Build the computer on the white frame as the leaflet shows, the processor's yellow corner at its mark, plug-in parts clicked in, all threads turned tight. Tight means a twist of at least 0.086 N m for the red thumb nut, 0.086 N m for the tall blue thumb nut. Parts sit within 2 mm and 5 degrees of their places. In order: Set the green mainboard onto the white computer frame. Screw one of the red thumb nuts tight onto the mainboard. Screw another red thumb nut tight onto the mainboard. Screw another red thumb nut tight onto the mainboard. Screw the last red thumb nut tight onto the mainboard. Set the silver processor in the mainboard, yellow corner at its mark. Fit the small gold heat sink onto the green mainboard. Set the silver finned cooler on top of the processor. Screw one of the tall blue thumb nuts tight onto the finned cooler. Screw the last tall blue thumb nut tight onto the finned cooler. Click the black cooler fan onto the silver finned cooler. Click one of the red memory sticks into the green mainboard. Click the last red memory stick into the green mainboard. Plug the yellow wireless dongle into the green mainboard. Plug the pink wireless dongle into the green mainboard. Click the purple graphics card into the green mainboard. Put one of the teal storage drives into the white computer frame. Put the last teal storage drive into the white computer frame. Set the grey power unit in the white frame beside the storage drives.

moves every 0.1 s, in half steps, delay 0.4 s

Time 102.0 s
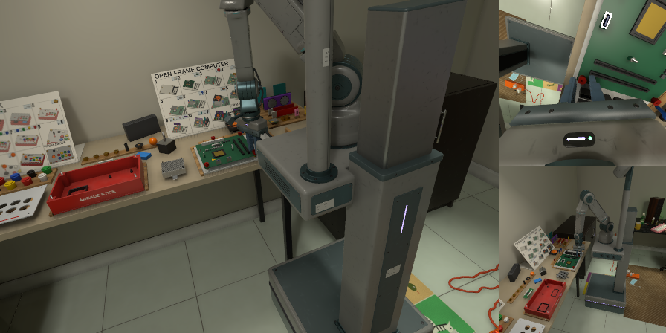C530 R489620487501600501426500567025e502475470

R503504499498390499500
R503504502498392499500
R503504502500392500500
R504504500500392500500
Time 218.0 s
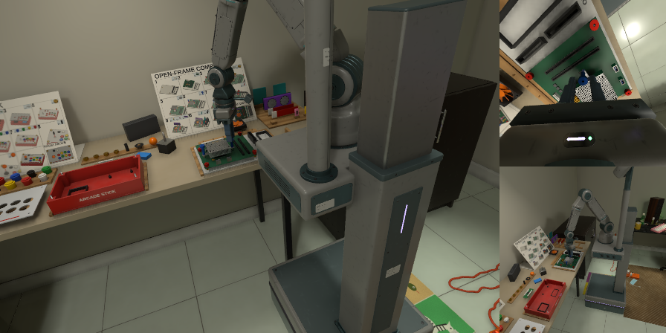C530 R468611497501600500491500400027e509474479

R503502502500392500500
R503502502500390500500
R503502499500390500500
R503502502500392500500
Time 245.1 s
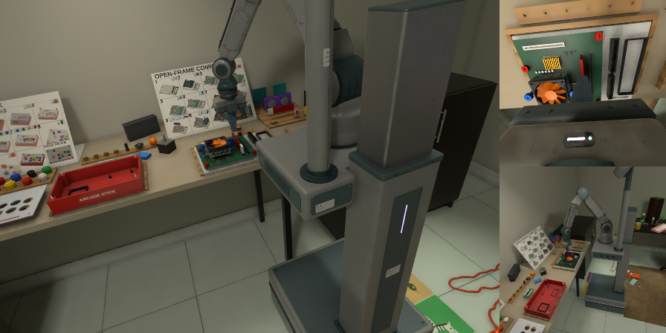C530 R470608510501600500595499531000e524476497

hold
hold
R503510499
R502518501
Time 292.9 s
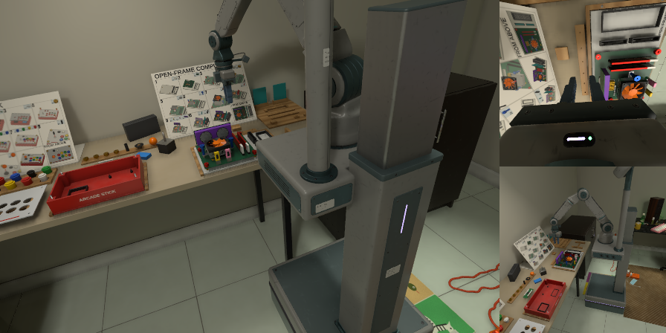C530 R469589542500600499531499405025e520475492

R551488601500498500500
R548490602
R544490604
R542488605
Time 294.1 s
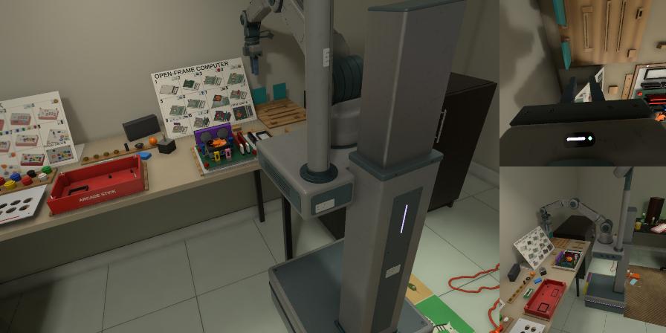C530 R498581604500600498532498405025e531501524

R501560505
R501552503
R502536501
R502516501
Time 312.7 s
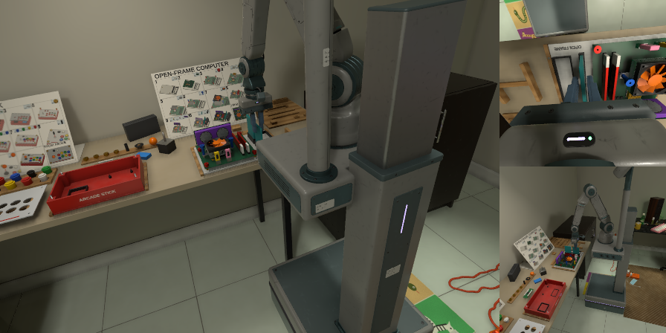C530 R494606500500600500405500468016e520466474

R503428502
R503442502
R502466504
R502488504
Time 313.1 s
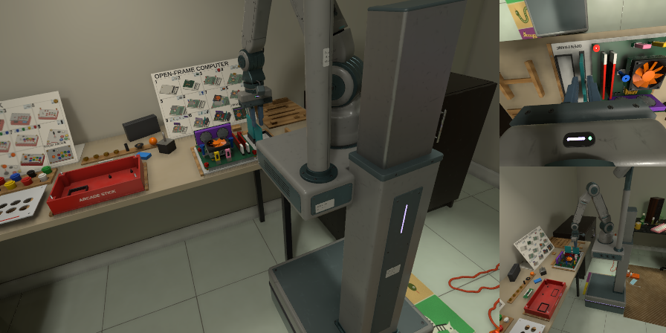C530 R494599500500600500405500469016e524464470

hold
hold
hold
B499500503
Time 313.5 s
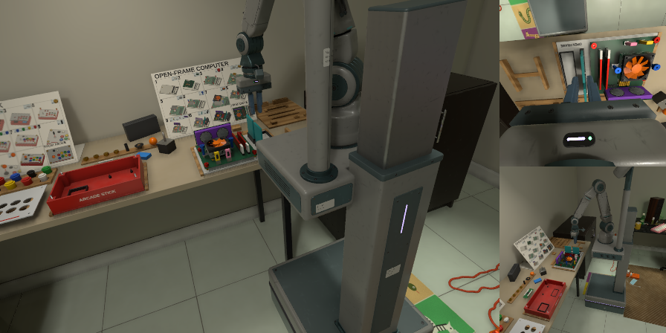C530 R494588500500600500405500469016e534459461

B497500510
B495500520
B493500530
B491500538
R502502501 B489500545
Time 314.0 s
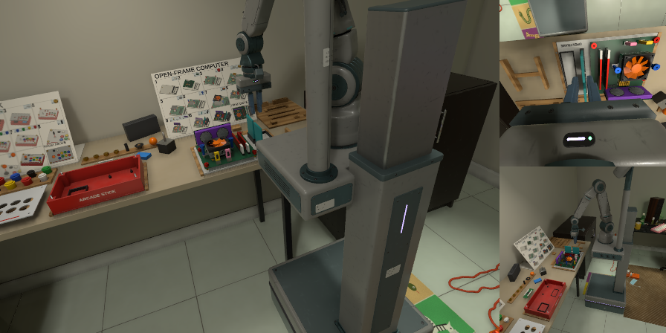C530 R494588500500600500405500468016e534459461

B487499553
B485499560
B484499566
B482499571
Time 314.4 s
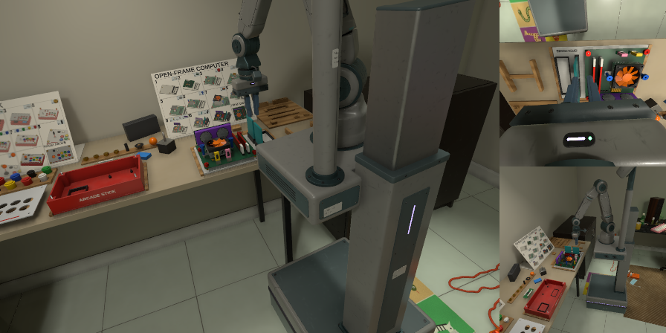C530 R490588492500600500408500462016e533459457

R508502491 B480499577
B479498582
B479498586
R502502504 B479498587
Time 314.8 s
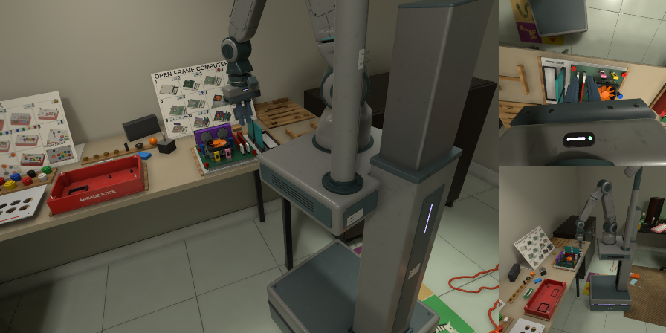C530 R483588476501600500415500447016e532459447

B479498587
B478498589
B478498588
B478498586
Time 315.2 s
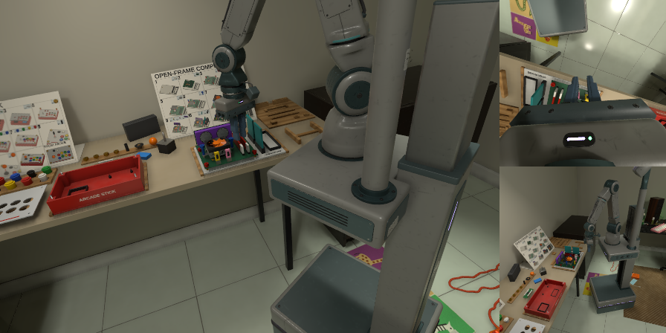C530 R479588449501600500429500429016e534459432

B479498584
B480498581
B480498580
B481498574
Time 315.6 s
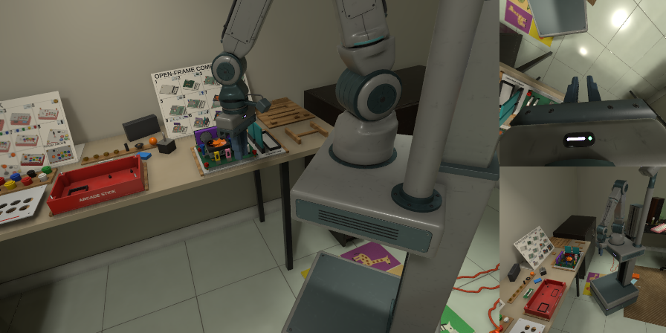C530 R482588420501600500449500414016e539459417

B483498565
B485499558
B487499552
B489499545
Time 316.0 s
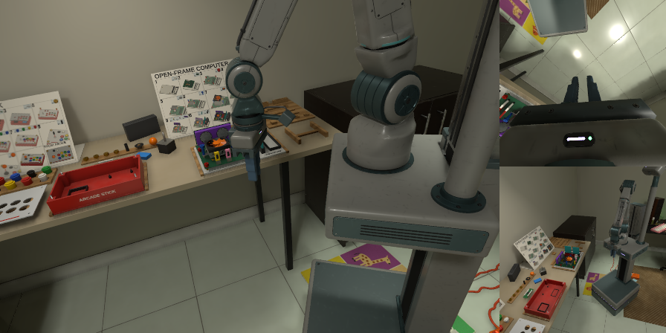C530 R491589396500600500471500404016e547459405

B491499538
R497502510 B493499529
B495499520
B497499512
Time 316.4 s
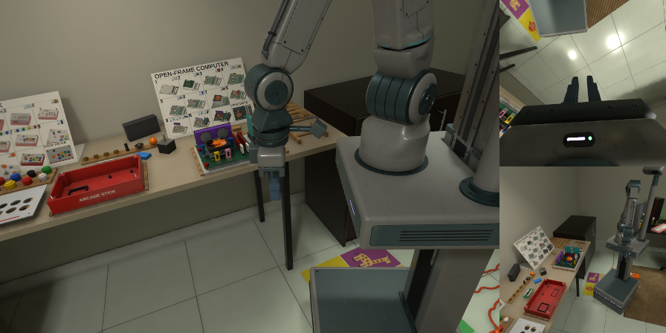C530 R502588377500600501488501401016e554459396

B501499505
B509499506
B520500513
B532500523
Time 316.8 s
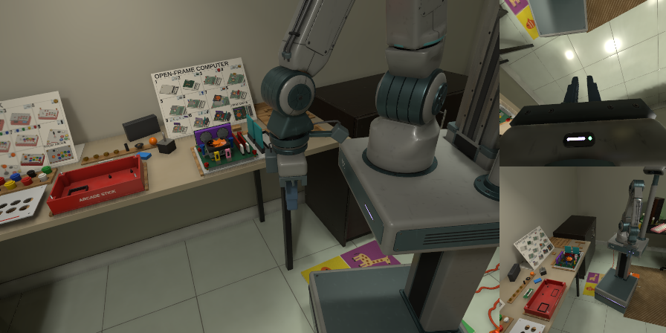C530 R508588369500600500497500400016e559459393

B542501532
B551502538
B559502543
B565503545
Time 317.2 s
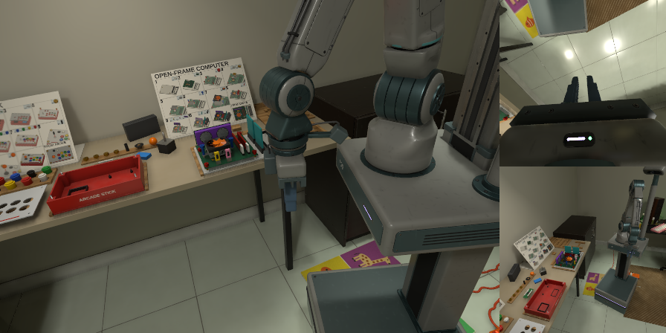C530 R505588368500600500498500400016e556459392

B568503547
B569504549
B568504547
B566503544
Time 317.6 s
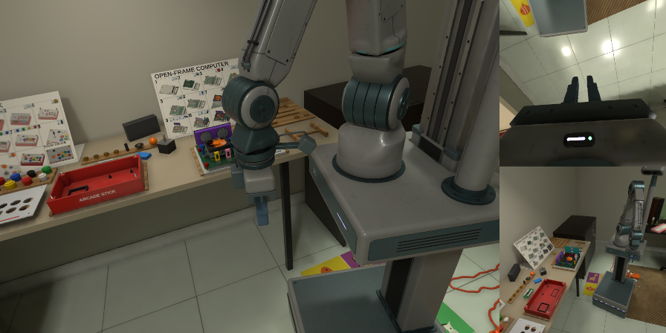C530 R489588359500600500508500400016e537459388

B560503539
R502500504 B553503534
B544502528
B534502520
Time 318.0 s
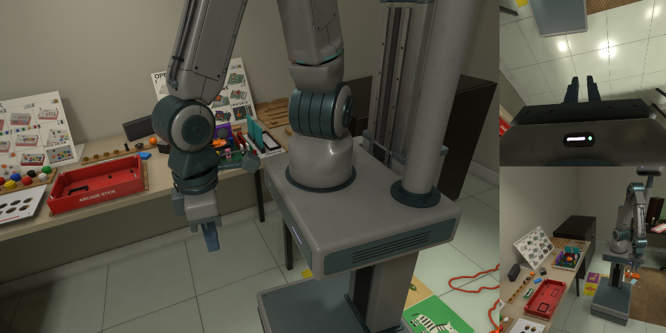C530 R467589345501600500521500402016e513459378

R503500502 B522501512
B510501505
B503501497
B502501491
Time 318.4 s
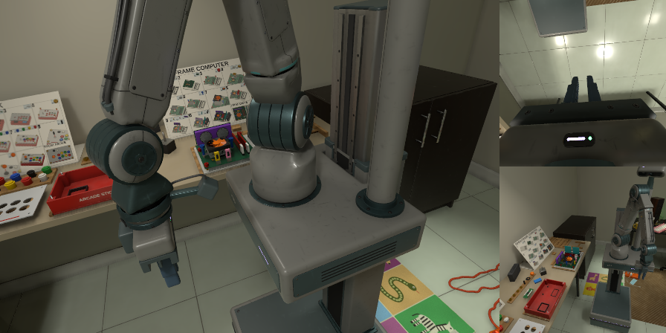C530 R453589330500600500531500405016e494459369

B503501485
B505501478
R497500501 B507501470
B508501463
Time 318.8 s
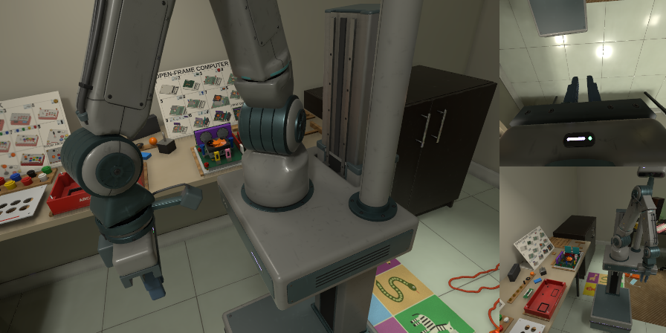C530 R448589326500600501533500406016e487460364

R499500502 B509501458
B510501453
B512501446
B514501438
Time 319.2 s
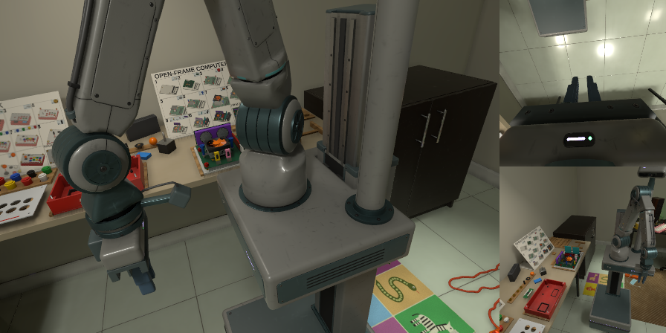C530 R443589330500600500528500404016e483460365

R505500503500502500500 B516500428
B517500423
B517500420
B518500417
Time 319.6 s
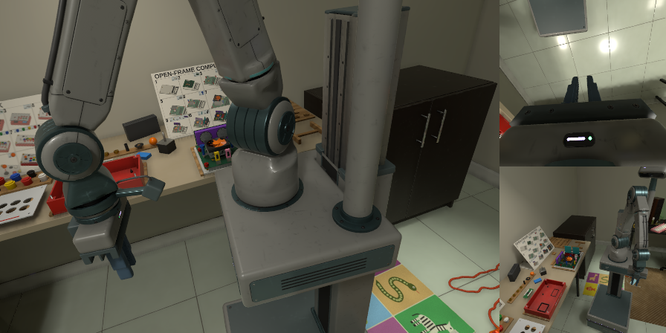C530 R431589338500600500516500401016e476460368

B519499413
B520499409
B520499406
B521499404
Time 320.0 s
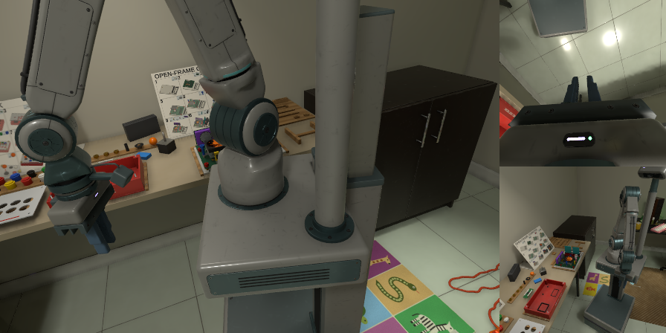C530 R416588354501600500496500400016e467459375

B521498403
R500500500 B521498402
B521498402
B522498403
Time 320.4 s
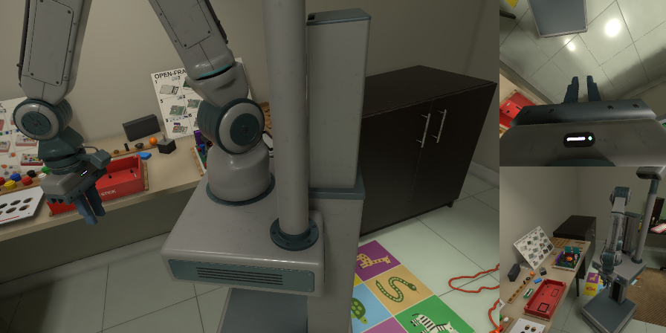C530 R402588376501600500473500404016e457459385

B522498403
B521498406
B520498408
B520498411
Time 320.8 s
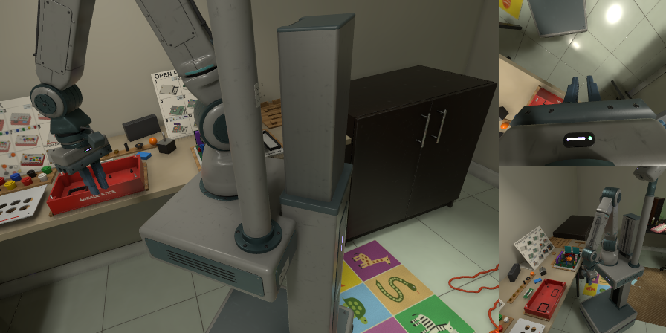C530 R393589403501600500449500414016e447460398

B519498414
B519498419
B517498423
B516498429
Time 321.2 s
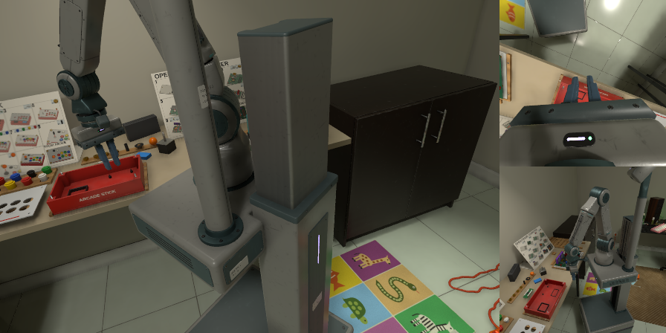C530 R391589431501600500429500430016e442460413

B515498434
R501500498 B514498441
B513499447
B511499453
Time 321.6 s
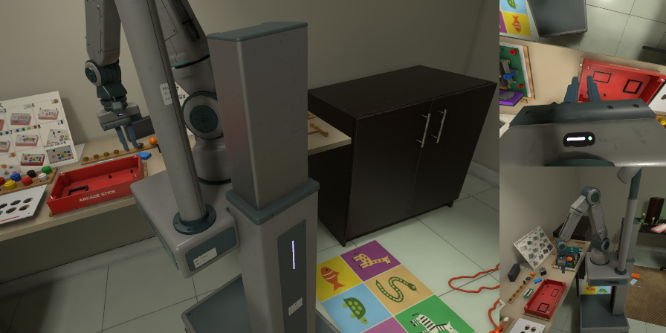C530 R396589457501600500415500448016e441460427

B510499459
B508499465
B507499473
R498500499 B505499480
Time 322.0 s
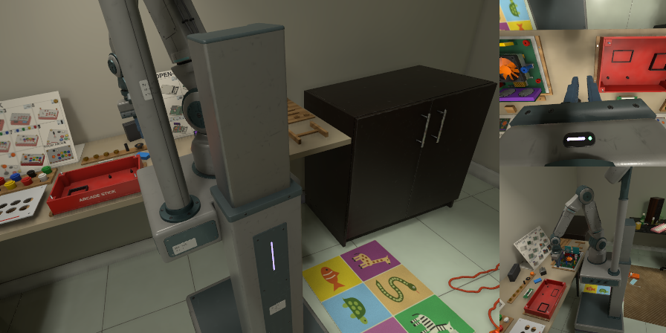C530 R403589475500600500407500463016e442460438

B503499487
R498500499500498500500 B501499493
hold
hold
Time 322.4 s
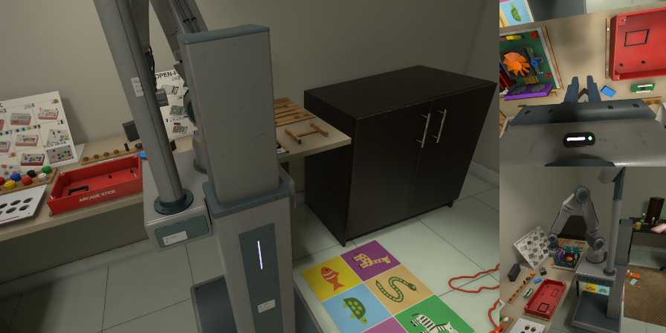C530 R409589485500600500404500473016e444460445

R500498500 B500500500
R499482502
R496468507500502500540
R483464527500512500540
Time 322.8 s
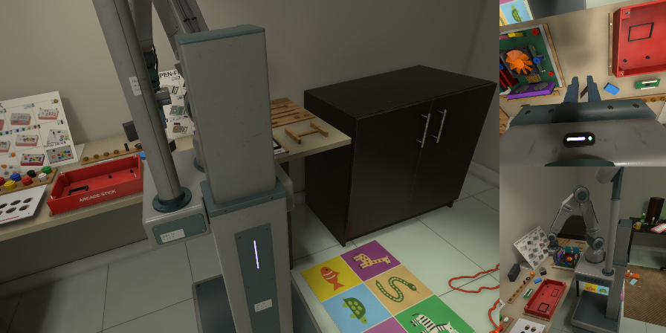C530 R411589487500600500403500475016e445460446

R467472550500520500530
R454492572500528500500
R446508584500534500500
R442518591500536500500
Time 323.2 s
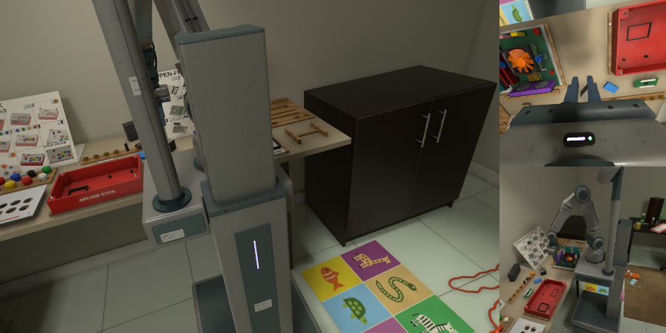C530 R410585488500600500403500475028e447459445

R442520591500536500500
R442520591500536500500
R442518591502536501500
R441520590502536501500
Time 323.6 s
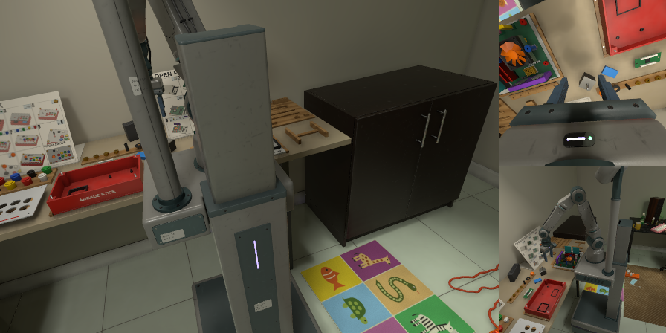C530 R402583501500600500400500494058e439462451

R441520590502536501500
R442520591502536501500
R442518591502536501500
R442518591500536500500
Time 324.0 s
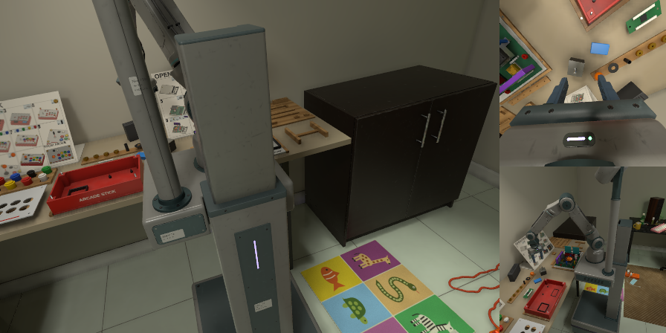C530 R390587520501600499402501520058e425472462

R441518590499534502500
R442520591501534503500
R443520590502536501500
R451524578502536501500
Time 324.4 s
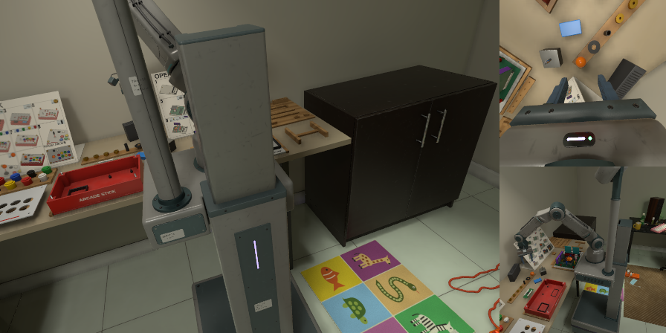C530 R377591539501600500411501545058e413486474

R459532564502532501500
R476534539502528501500
R488534516502520501500
R497520505502512501500
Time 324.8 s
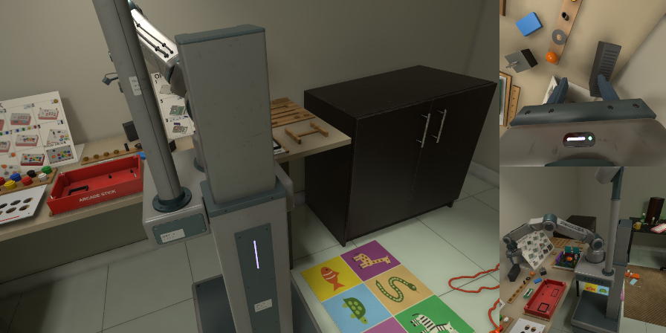C530 R366595558501600499425501566058e406505486

hold
hold
hold
hold
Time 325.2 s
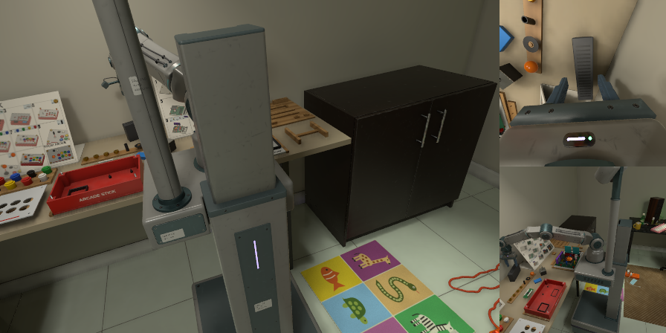C530 R360603567501600499440501580058e404521494

hold
R499498497
R498496496
hold
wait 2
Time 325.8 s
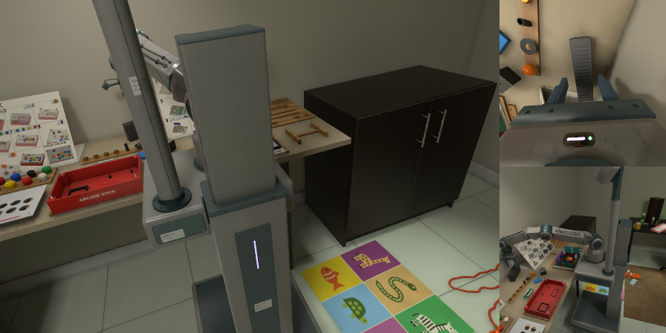C530 R360603567501600500441500581058e403522494

R501516505
R502532508
R503546507
R501544503
R500538500
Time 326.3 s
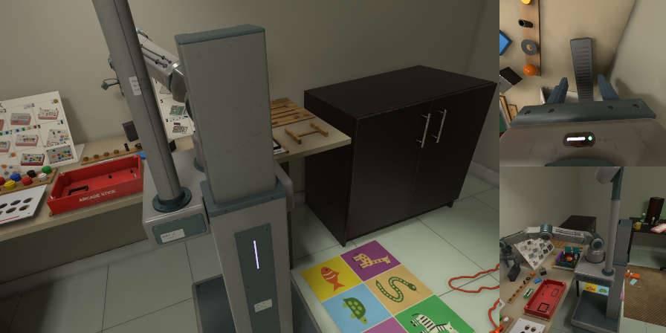C530 R359603567501600500441500581058e403521494

R500530500
R500516500
R501506498
hold
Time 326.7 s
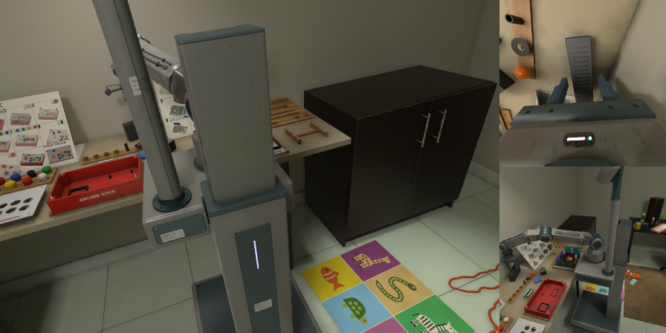C530 R360611568501600500441501581058e403526495

R500500500500500500460
R500500500500500500460
R500500500500500500460
R500500500500500500490
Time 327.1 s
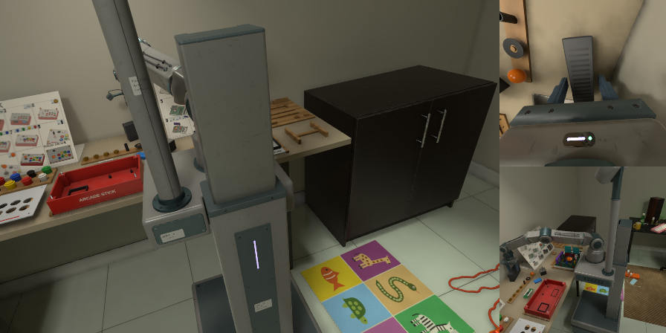C530 R360615568501600500441500581058e403528496

R500492500500500500490
R500474500500500500490
R500454500
R500438500
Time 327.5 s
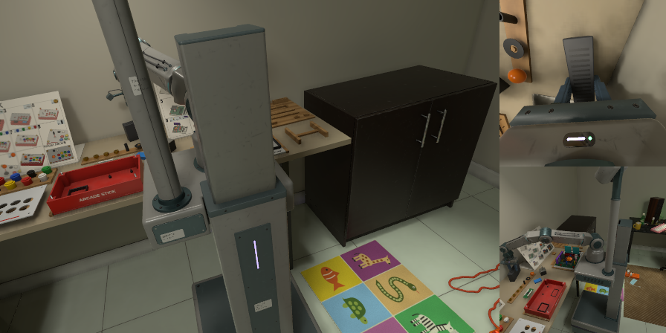C530 R360615568501600500441501581039e403528496

R500432500
R502434501
R502434501
R503438499
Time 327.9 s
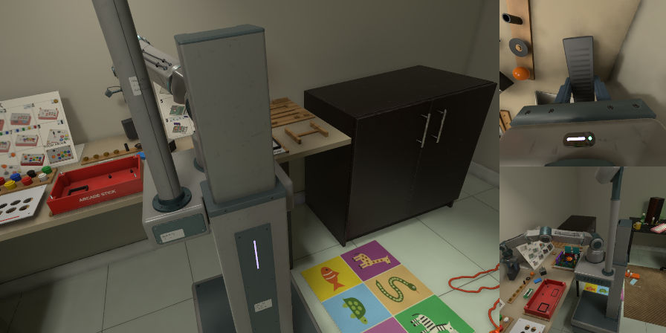C530 R360610568501600500441501581040e403526495

R503440495
R507442488500498500500
R517448473500492500500e499444467
R532460451500488500500e503416445
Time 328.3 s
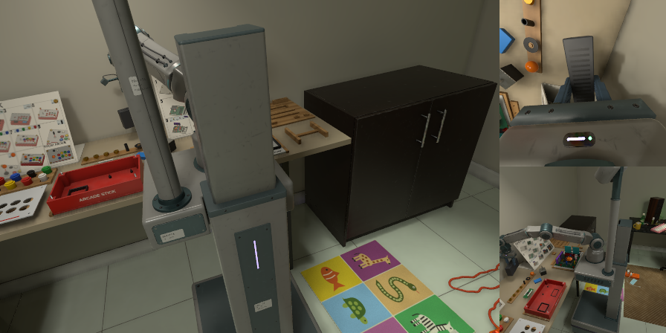C530 R360597568501600500441501581040e404521494

R545474426500484500500
R555486409500480500500
R564492403500476500500
R566494402498476499500
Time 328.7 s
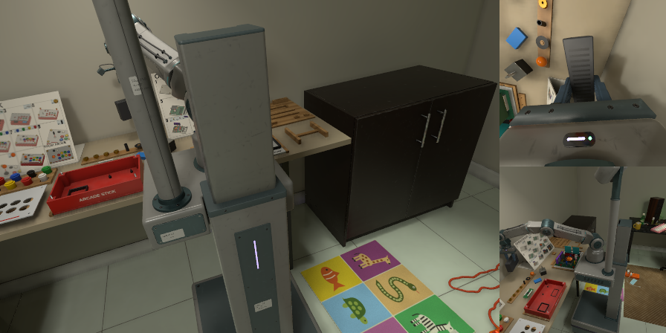C530 R362587564501600500438501579040e405512491

R572494405498476499500
R576494410498476499500
R580494415500476500500
R584494420500476500500
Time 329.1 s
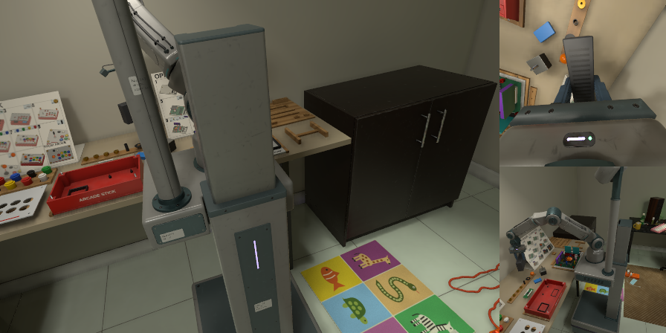C530 R373585546500600500427500569040e409491476

R586494424498476499500
R590494428498476499500
R595494436498476499500
R601494442498476499500
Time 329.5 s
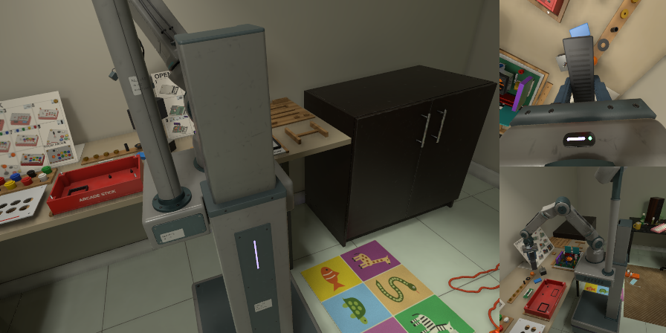C530 R389585528500600501416500555040e420476464

R605496451498476499500
R608496458500476500500
R611494467500476500500
R613494475500476500500
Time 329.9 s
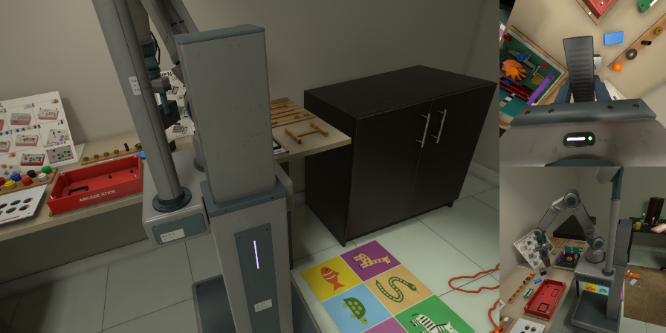C530 R408585513500600500408500539040e434465456

R613494484498476499500
R615496492498476499500
R616496498500476500500
R617496503500476500500
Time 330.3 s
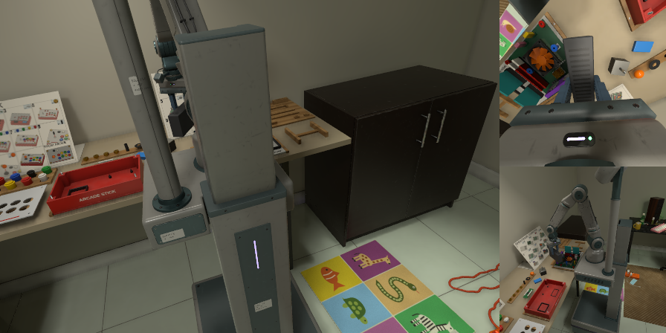C530 R430584505500600500402500522040e448460450

R615494511501476498500
R614494520501476498500
R614496527501478498500
R614496532498478499500
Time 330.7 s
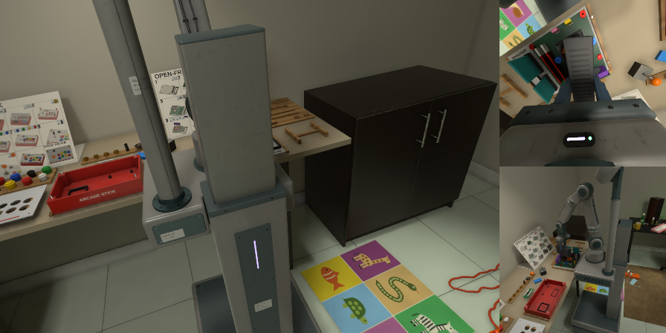C530 R454584503499600499400499504040e459457447

R613496534498476499500
R612494535500476500500
R598504531501480498500
R574522524501486498500
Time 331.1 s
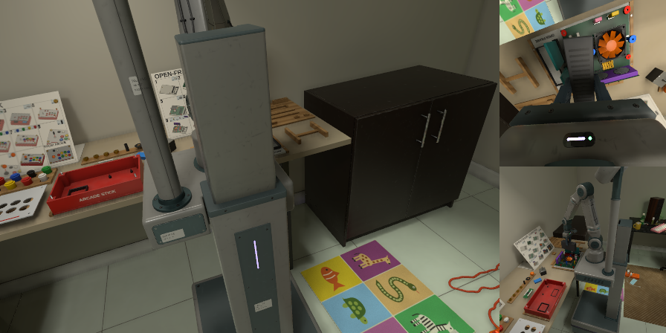C530 R477584506500600500401500487040e463458450

R543540514500490500500
R519552507
R505558503
R498562499
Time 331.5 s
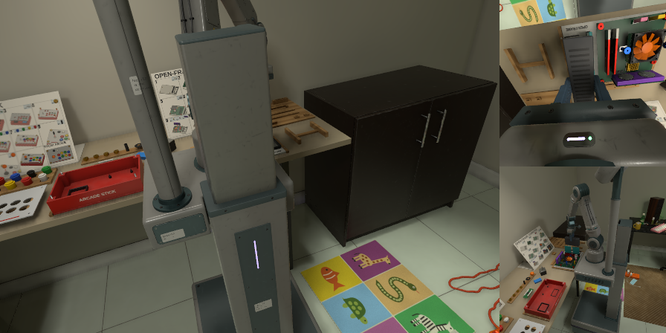C530 R499585513500600499404499472040e467461461

R498556499
R498544499e507524539
R500526500e503516525
R498510499e500508512
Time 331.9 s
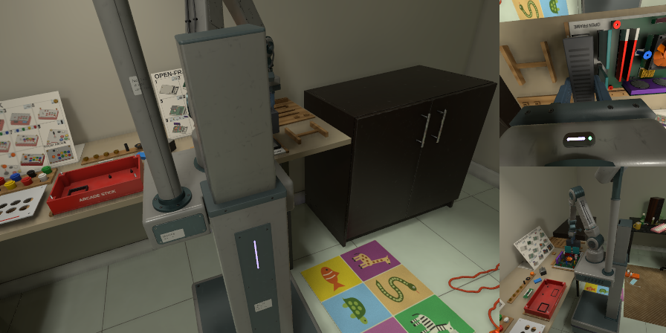C530 R503597514499600499405499469040e470466473

R501500498e500502500
hold
hold
hold
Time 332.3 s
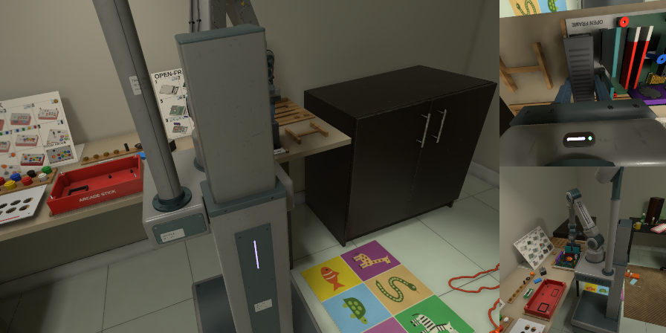C530 R502606514499600499405499469040e472471482

R498502499
R499508497
R499512497
R499512497
R498514499
